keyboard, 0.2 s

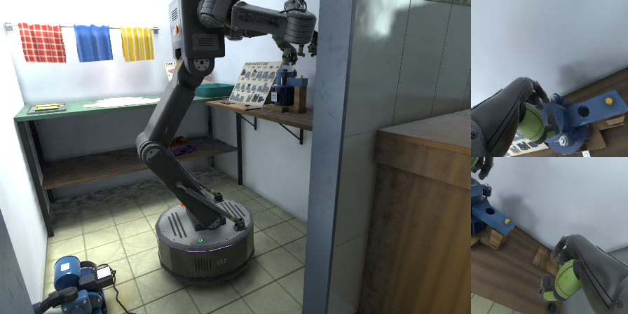R 323 -9 1332, 0 100 0, 87 0 50, 23, tips 17 21 106, 17 73 107, 6 44 74, -10 40 66, -21 39 60. L 291 30 1602, 0 100 0, -76 0 -65, 10, tips 18 -29 106, 17 -65 108, 7 -43 74, -9 -40 66, -21 -39 59. Base. Camera 1027, -1 32 95, 100 3 0

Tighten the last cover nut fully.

L> d14 r1 w7 q15
